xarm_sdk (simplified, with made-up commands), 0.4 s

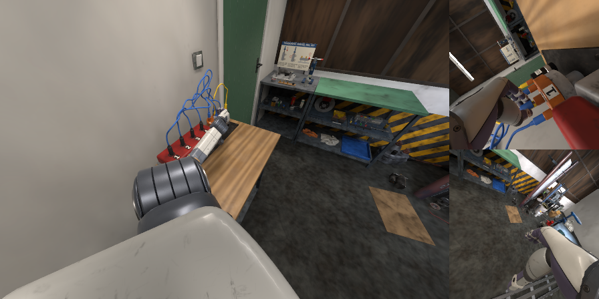R 573 -117 318, 0 0 -100, 100 0 0, 96, tips 15 -12 123, 21 106 124, 4 106 125, -13 107 122, -28 104 102. L 401 830 175, -15 96 -22, -99 -14 7, 10, tips 16 -32 125, 23 -58 128, 3 -56 126, -13 -52 121, -28 -49 109. Base. Head 64 43. Camera 85 73 662, 32 65 -68, 90 -44 0
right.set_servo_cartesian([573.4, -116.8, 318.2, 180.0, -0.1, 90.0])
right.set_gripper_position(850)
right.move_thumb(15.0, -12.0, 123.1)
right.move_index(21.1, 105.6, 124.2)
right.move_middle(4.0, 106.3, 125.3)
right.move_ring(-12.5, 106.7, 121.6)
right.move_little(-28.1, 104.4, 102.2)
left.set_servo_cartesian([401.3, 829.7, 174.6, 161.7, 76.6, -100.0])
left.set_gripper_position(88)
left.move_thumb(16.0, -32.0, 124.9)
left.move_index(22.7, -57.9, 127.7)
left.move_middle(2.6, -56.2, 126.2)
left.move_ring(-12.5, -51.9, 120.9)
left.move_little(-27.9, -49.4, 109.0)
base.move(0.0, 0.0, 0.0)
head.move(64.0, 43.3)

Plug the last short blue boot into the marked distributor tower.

right.set_servo_cartesian([574.1, -115.6, 318.0, 180.0, 0.0, 90.0])
left.set_servo_cartesian([399.8, 829.2, 165.4, 164.7, 76.3, -96.5])
left.set_gripper_position(2)
left.move_thumb(22.4, -82.6, 94.9)
left.move_index(18.1, -23.4, 110.1)
left.move_middle(4.6, -39.1, 117.7)
left.move_ring(-11.5, -46.9, 118.9)
left.move_little(-27.5, -49.7, 108.8)
base.move(-0.1, 0.1, 0.0)
